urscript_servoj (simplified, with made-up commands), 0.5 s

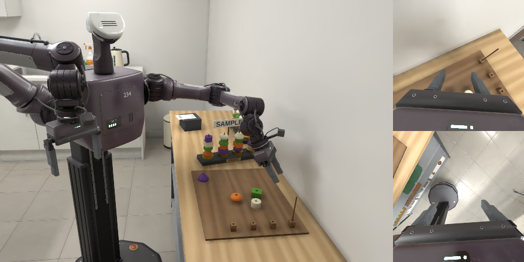R joints 10 137 19 129 -74 53 141, 332 -294 318, 0 0 -100, 0 -100 0, 110. L joints 77 51 -72 88 -71 -33 -51, 653 303 138, 56 13 -82, 23 -97 0, 62. Torso joints 729. Base. Camera 993 -640 702, -57 73 -38, 78 62 3
right: servoj([0.1673, 2.3916, 0.3317, 2.2532, -1.2940, 0.9217, 2.4665])
right: rq_move(0)
left: servoj([1.3484, 0.8985, -1.2527, 1.5375, -1.2448, -0.5788, -0.8814])
left: rq_move(112)
set_torso([0.729])
set_base([0.000, 0.000, 0.0000])

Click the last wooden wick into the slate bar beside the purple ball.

right: servoj([0.1703, 2.3897, 0.3314, 2.2561, -1.2948, 0.9223, 2.4676])
left: servoj([1.3467, 0.5880, -1.3209, 1.1943, -1.0857, -0.6070, -1.0253])
set_base([0.000, 0.000, -0.0001])
